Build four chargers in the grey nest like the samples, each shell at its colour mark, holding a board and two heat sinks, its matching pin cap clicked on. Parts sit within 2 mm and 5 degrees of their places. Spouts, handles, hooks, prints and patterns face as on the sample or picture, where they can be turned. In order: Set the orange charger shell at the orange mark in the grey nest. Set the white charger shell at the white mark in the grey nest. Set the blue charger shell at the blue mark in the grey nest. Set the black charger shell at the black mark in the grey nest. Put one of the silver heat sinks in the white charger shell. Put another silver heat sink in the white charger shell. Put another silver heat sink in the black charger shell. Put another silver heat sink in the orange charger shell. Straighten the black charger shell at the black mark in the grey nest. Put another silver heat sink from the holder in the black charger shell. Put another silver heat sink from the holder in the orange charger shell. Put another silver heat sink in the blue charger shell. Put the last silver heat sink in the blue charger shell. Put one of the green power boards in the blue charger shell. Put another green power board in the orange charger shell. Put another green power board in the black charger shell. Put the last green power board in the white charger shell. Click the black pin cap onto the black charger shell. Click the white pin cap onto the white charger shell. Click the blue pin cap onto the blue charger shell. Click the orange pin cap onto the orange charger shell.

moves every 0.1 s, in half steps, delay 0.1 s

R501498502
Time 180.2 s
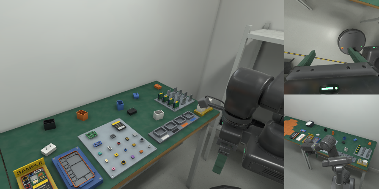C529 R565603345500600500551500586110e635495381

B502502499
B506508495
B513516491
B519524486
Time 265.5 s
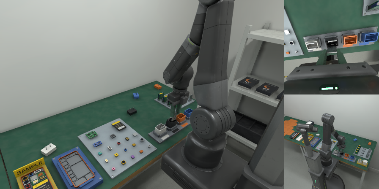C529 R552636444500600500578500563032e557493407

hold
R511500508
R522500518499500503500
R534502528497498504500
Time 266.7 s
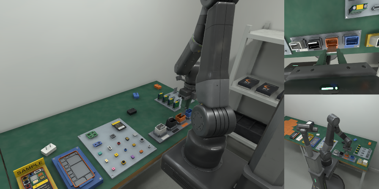C529 R567637458495600497576506565032e563495418

hold
hold
R497502499
R497506499
R497508499
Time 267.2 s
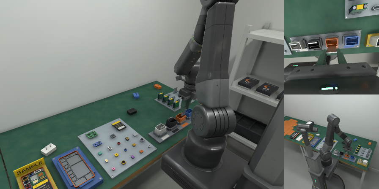C529 R567637458495600497576506565032e563495419

R499510498500502500500
R499516498
R500522500
R500526500
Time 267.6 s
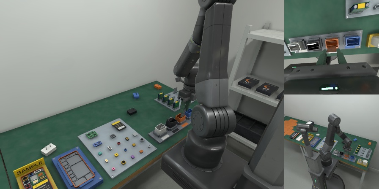C529 R567639458495600497577506564032e562496422

R502530499
R500528500
R499526498
R499516498
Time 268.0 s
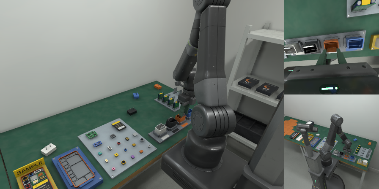C529 R567646458495600497577506564032e560500430

hold
hold
hold
hold
R499498498500500500512
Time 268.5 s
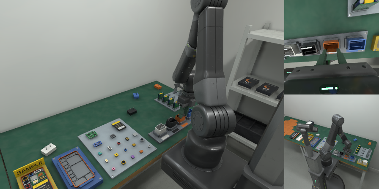C529 R567648458495600497577506564032e560501432

hold
hold
hold
R502494499
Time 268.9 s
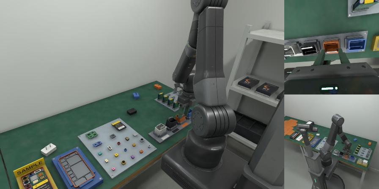C529 R567648458495600497577506564044e560501432

R500482500
R492476493
R478478482501498497500
R462486472503498496500
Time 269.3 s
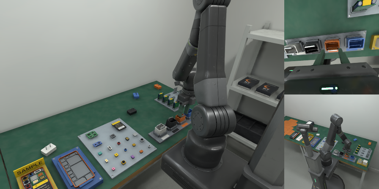C529 R566644457495600497577505564044e560499428

R450494464505498496500
R449500463505496496500
R452504465503496496500
R466508474
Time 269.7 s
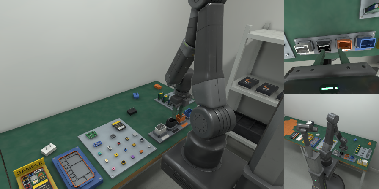C529 R555643450499600500575501566044e554497420

R482516486500500500500
R493518495
R496512497
R497510495
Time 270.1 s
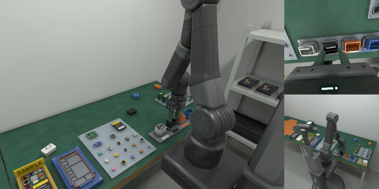C529 R552646447500600500575500566044e548498421

R497510495
R496510497
R496508497
R498506496
